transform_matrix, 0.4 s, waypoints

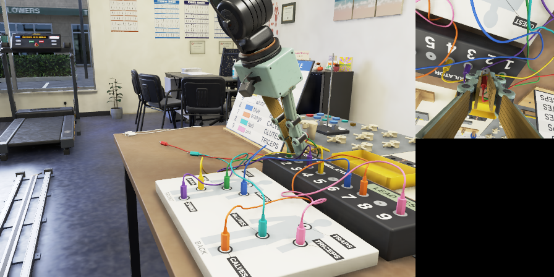R 935 -421 889, 47 8 -88, -17 98 0, 12. Base. Camera 454 -1122 1117, 33 91 -25, 94 -34 0
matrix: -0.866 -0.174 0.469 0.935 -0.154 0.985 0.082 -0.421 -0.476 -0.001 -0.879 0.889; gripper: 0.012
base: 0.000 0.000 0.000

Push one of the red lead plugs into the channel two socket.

matrix: -0.869 -0.177 0.462 0.931 -0.155 0.984 0.085 -0.422 -0.469 0.002 -0.883 0.889; gripper: 0.000
